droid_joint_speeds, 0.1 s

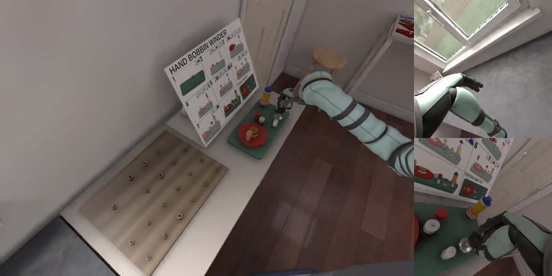R joints -34 23 58 120 52 -103 82, 67 -657 79, 0 -1 -100, -3 -100 1, 13, tips 9 27 103, 21 54 105, 5 50 103. L joints 67 -15 25 106 43 -162 57, 535 159 320, 0 0 -100, -100 0 0, 81, tips 13 10 103, 18 -89 104, 3 -90 105. Torso joints 268. Base. Camera 402 -136 612, -7 -60 -79, -100 8 3

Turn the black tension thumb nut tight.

[0.00, 0.00, 0.00, 0.00, 0.00, 0.00, 0.00, 1.00, 0.000, 0.000, 0.000, 0.000, 0.000, 0.000, 0.000, 0.000, 0.000, 0.00, 0.00, 0.00, 0.00, 0.00, 0.00, 0.00, 0.00, 0.000, 0.000, 0.000, 0.000, 0.000, 0.000, 0.000, 0.000, 0.000, 0.000, 0.000, 0.000, 0.00]
